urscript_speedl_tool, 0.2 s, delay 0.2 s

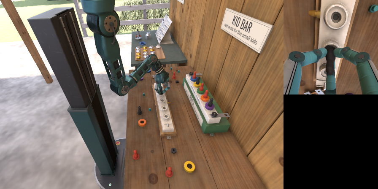R 104 661 827, 0 100 0, -94 0 33, 16, tips 0 -17 152, 13 8 152, -14 8 152. Base. Camera 747, -3 64 77, 100 5 0

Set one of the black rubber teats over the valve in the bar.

speedl(in_tool([-0.001, -0.002, 0.004, 0.00, 0.00, 0.00]), a=5)
rq_move(253)
set_thumb([0.000, 0.000, 0.000])
set_index([0.000, 0.000, 0.000])
set_middle([0.000, 0.000, 0.000])
set_base([0.000, 0.000, 0.00])
